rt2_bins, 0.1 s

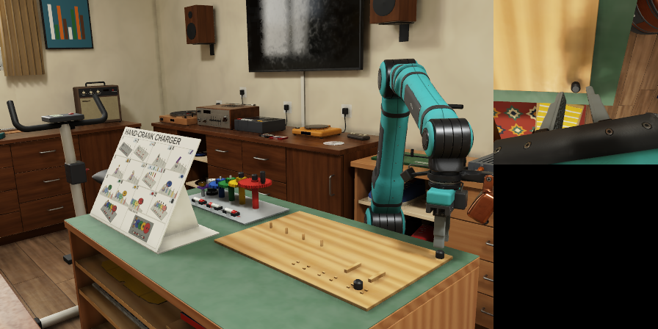R 573 531 53, 0 0 -100, -94 -33 0, 35. Camera 1468 1043 446, -58 -79 -22, -80 60 -4

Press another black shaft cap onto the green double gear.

0 128 128 128 128 128 128 174
